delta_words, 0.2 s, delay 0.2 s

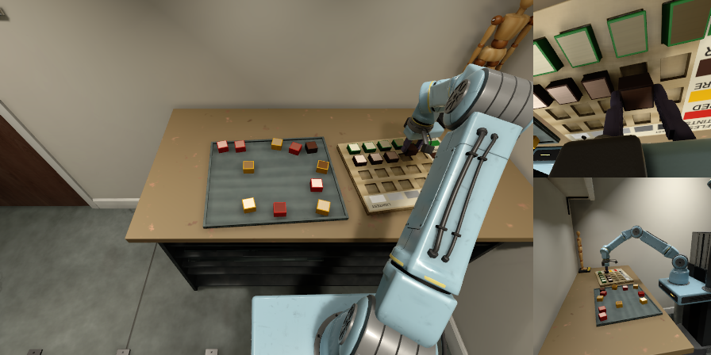R 460 594 608, 0 100 0, 99 0 14, 35. Base. Camera 662, 0 78 63, 100 0 0

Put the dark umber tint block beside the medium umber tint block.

R right 3 down 3 away 1 tipaway 0 close 35 B500500500
